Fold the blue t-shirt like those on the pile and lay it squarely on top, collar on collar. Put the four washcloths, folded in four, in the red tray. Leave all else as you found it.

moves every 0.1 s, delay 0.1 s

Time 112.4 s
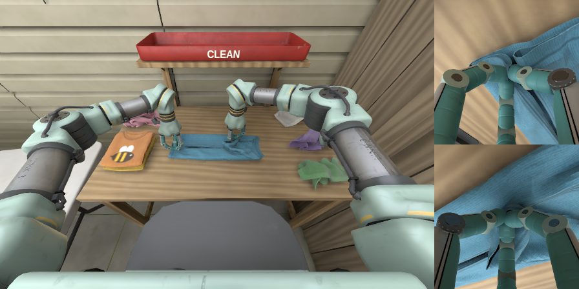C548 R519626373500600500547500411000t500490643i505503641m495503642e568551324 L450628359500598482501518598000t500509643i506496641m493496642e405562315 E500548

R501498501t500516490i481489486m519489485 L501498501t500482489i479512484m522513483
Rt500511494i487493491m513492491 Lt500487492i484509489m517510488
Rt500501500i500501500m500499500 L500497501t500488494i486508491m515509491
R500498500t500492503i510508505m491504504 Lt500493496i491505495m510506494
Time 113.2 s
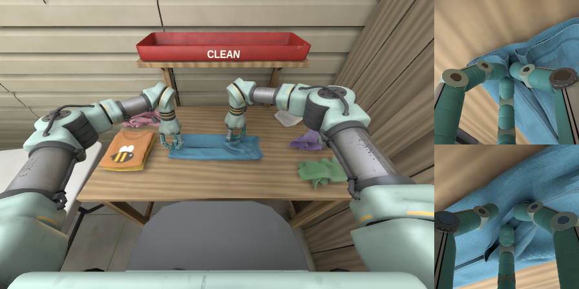C548 R520625374500600500547499411022t500480646i516509646m484509646e567551324 L451627360500598482501518598011t500515645i511494644m489494644e406562316 E500548

R501498500t500496500i504503500m496502500 L500498501i506496502m493496502
Rt500497500i503502500m497502500 Lt500504501i504497501m496498501
R500497500t500497500i503502500m497502500 L500498501t500504500i504498500m496498500
Rt500497500i503501500m497502500
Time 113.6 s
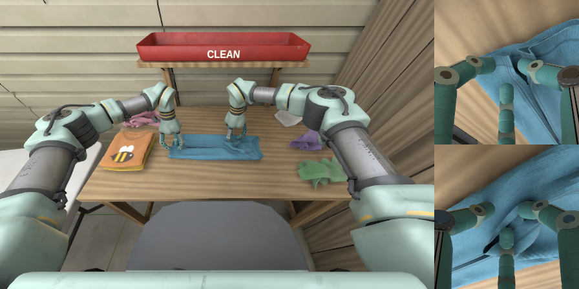C548 R520625374500600500546499411031t500476646i520512646m480512646e567551324 L450627361500598482501518598030t500523647i520488647m480488647e407561316 E500548

R500497500t500498500i502501500 L501497500
hold
hold
hold
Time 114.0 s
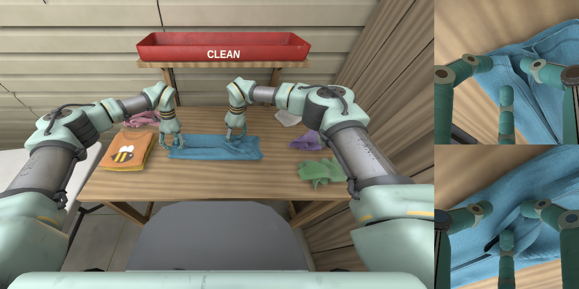C548 R519625375500600500547499411036t500474647i522513646m477513646e566551324 L451626361500598482501518598036t500526646i523487647m477487646e407561316 E500548

R501495498 L500495499502500500500
R501491498 L500490498504500500500
R501484497 L498483497507500500500
R500480495 L497478496509499499500
R499476492 L495475494508499499500
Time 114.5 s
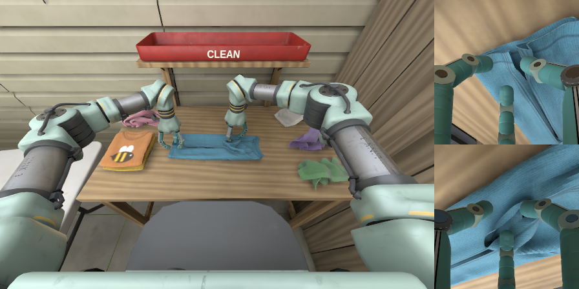C548 R520622374500600500547500412036t500474647i522513646m477513646e567549324 L450624361500599487501513599036t500526646i523487647m477487646e405560315 E500548

R496475488 L493475492507500500500
R491475484 L491476489506500500500
R487477480 L489479485505500500500
R483480478 L488482483505500500500
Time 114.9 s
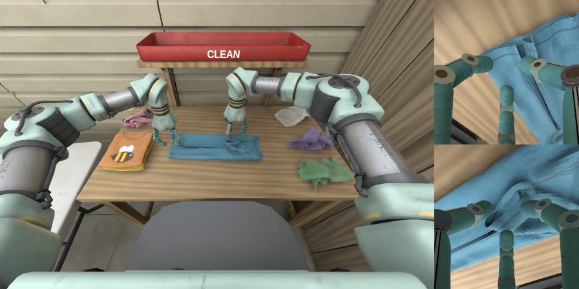C548 R518615371500600500547500411036t500474647i522513646m477513646e568544323 L448616359500600495500505600036t500526646i523487647m477487646e399557312 E500548

R482484477501500500500 L487486483504500500500
R483488480 L489490485503500500500
R487492483 L491494488502500500500
R492495489500500501500 L495496492
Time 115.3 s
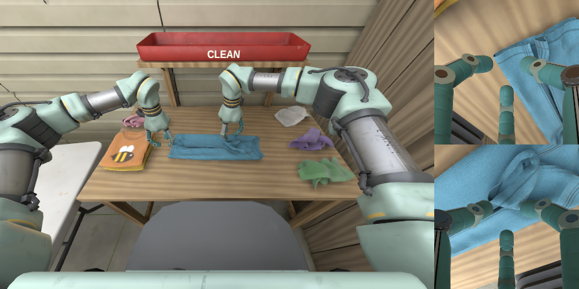C548 R512610365500600501547500411036t500474647i522513646m477513646e569540323 L444612355500600500500500600036t500526646i523487647m477487646e392555308 E500548

L498498495
hold
hold
R501498499
hold
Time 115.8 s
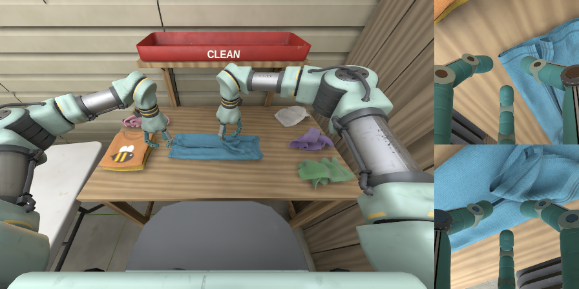C548 R510609363500600500547501412036t500474647i522513646m477513646e569540323 L443612353500600500500500600036t500526646i523487647m477487646e390554306 E500548

hold
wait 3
B500503500
B502513500
B504527500
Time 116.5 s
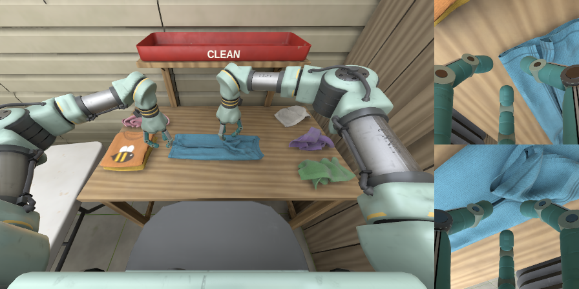C548 R510609363499600500547501412036t500474647i522513646m477513646e568539323 L442612353500600500500500600036t500526646i523487647m477487646e389554306 E500548

B506541500
R494499500 B507551500
B507557501
B507559501
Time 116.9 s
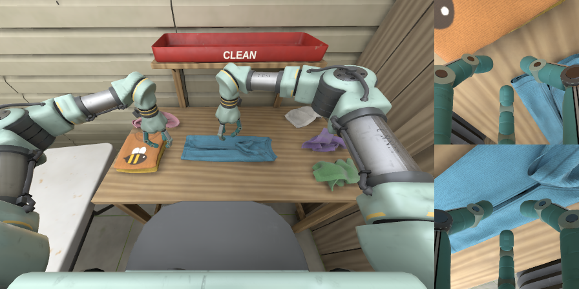C548 R510609363500600500547501412036t500474647i522513646m477513646e570540323 L442612353500600500500500600036t500526646i523487647m477487646e392554306 E500548

B507557500
B507550500
B506540500
B504527500
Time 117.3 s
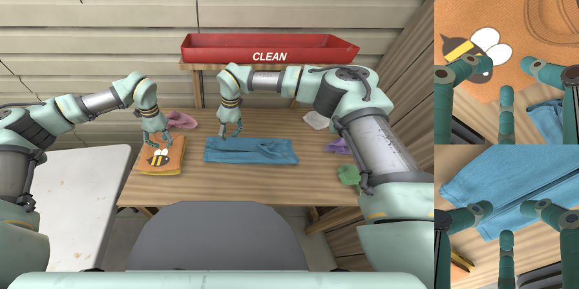C548 R511609363500600500547500412036t500474647i522513646m477513646e572539322 L443612353501600500500500600036t500526646i523487647m477487646e393554306 E500548

B502513500
hold
hold
hold
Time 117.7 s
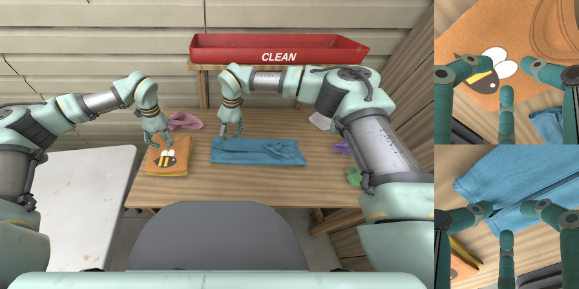C548 R512609363500600500547501411036t500474647i522513646m477513646e570539323 L444612353500600500500500600036t500526646i523487647m477487646e391554307 E500548

hold
hold
hold
hold
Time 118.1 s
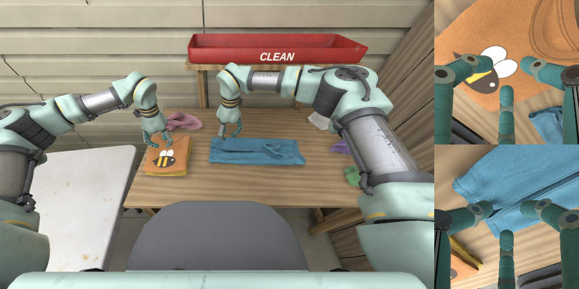C548 R511609363500600500547500412036t500474647i522513646m477513646e569539323 L443612353501600500500500600036t500526646i523487647m477487646e390554306 E500548

hold
R501499500500498500500 L505498497500498500500
R499499501500496500500 L508498495501495500500
R497500503500493500500 L514499491501490499500
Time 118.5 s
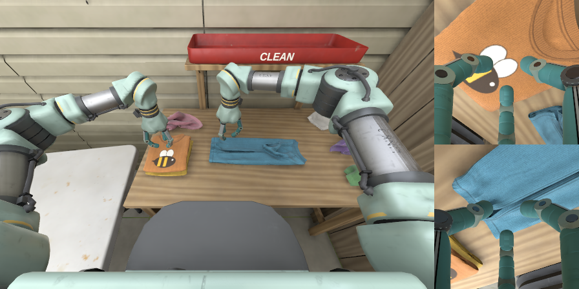C548 R510609363500600500547501412036t500474647i522513646m477513646e568539323 L443612353500600500499500600036t500526646i523487647m477487646e389554306 E500548

R497500504500491499500 L520499488501486499500
R496501505501488499500 L525499486501482498500
R495502506501486499500 L529499485502480498500
R495502506501484499500 L531499486502478498500
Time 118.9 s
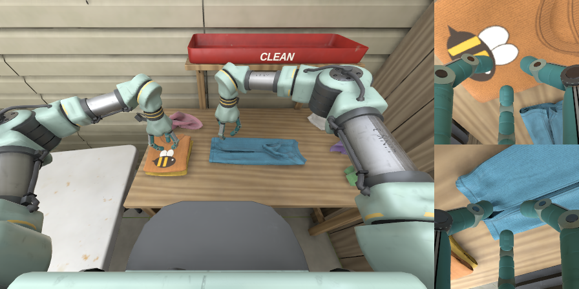C548 R509610365501600501556500417036t500474647i522513646m477513646e566539323 L449612350502600502484499599036t500526646i523487647m477487646e391556307 E500548

R495503507500484499500 L531499486502477498500
R494503506500484499500 L531499488502477498500
R494503506501484499500 L530499488502477498500
R494503506501484499500 L530499490502477498500
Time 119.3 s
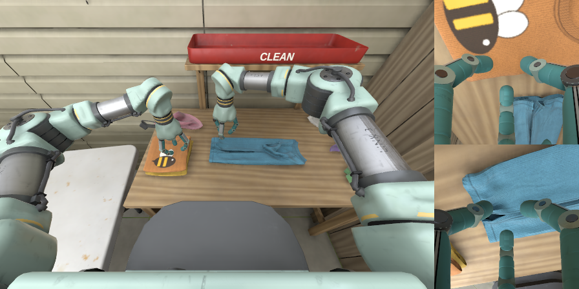C548 R507611367502600501570499429036t500474647i522513646m477513646e562540324 L459612346503600505459497591036t500526646i523487647m477487646e395560310 E500548

R494504505501484499500 L529499491502477498500
R494504505500484499500 L529500491502477498500
R495505504500484499500 L528500493502477498500
R494504504501484499500 L528500494502477498500
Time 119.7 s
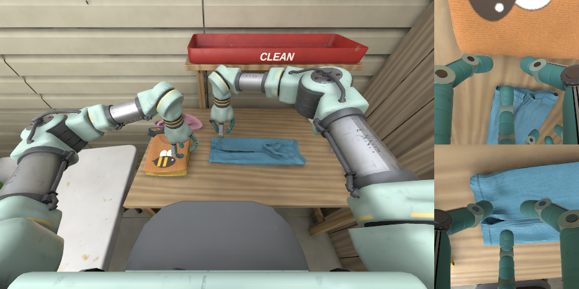C548 R505613370503600502582499443036t500474647i522513646m477513646e558541324 L468612343504600508437496578036t500526646i523487647m477487646e400563313 E500548

R494505503501484499500 L528500495502477498500
R494505503501484499500 L527500496502477498500
R494505502500484499500 L527500497502477498500
R494505502500485499500 L526501498501477498500e523504509
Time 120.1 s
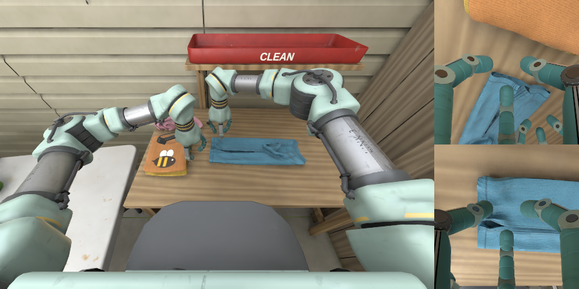C548 R503615371503600503591498458036t500474647i522513646m477513646e554542324 L477613342504599511420497559036t500526646i523487647m477487646e408566316 E500548

R494505502499485499500 L525503500500477497500e521502508
R493506502498485499500 L525506501499478496500e519501507
R493507502498485499500 L524508503499478496500e520505506
R493507501498485498500 L523511504499478496500e519507505
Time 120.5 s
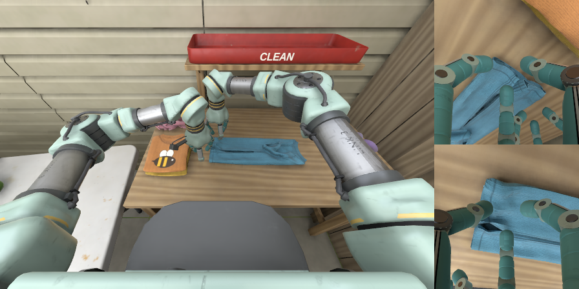C548 R501617372504600502597496474036t500474647i522513646m477513646e550543324 L485614342504599512407500537036t500526646i523487647m477487646e415567318 E500548

R493507501498485498500 L523512506499478496500e519509504
R494507500498486498500 L521513506499479496500e518511503
R495507500498487499500 L518512506499481496500e517508503
R496505499499490499500 L514510505500485497500e512505502
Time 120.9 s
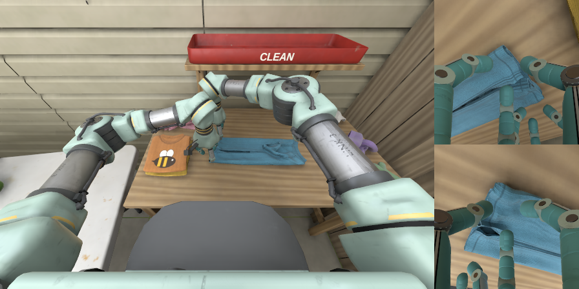C548 R498620373506600500599494491036t500474647i522513646m477513646e545545324 L492618344506599511401504514036t500526646i523487647m477487646e421570320 E500548

R497503499499493499500 L511507504500489498500e509502502
R498501499500496500500 L507503502500493499500
R500500499500498500500
L501499500
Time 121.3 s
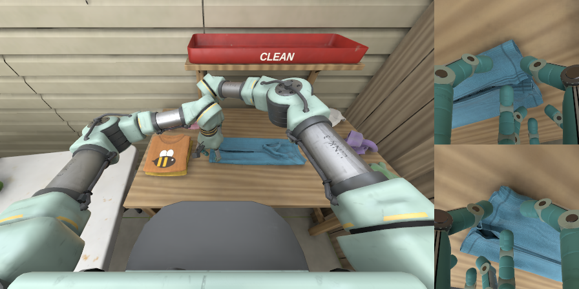C548 R497621373507600500600493499036t500474647i522513646m477513646e542547324 L495621346507599512400506501036t500526646i523487647m477487646e424570321 E500548

hold
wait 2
R500501498 L500501499
R500504498 L500504499
R500508499499500500500 L500508499
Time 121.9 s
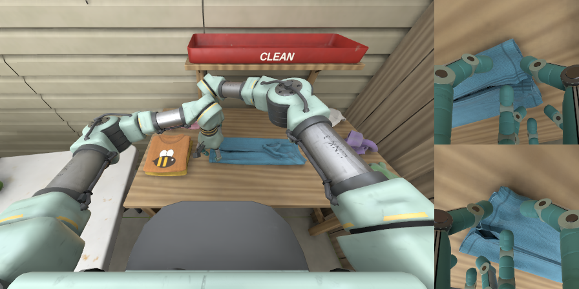C548 R497621373507600500600493499036t500474647i522513646m477513646e542547324 L495621346507599512400507500036t500526646i523487647m477487646e424570321 E500548

R500512499 L500512498
R500514499 L500514498501500499500
R500515499 L500515498
R500512499 L500512499
